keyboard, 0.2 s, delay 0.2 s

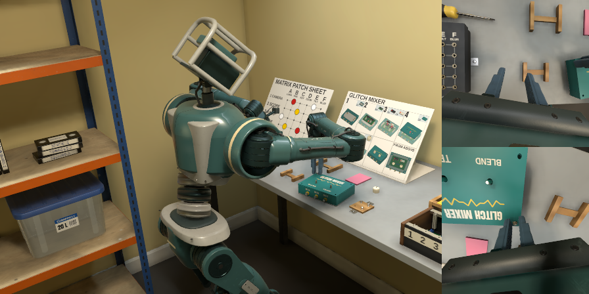R 309 771 1610, -2 100 2, -86 -2 51, 15. L 171 714 1749, 43 89 17, 37 0 -93, 40. Base. Camera 828, -3 37 93, 100 9 0

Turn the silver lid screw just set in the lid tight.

R> e23 x15
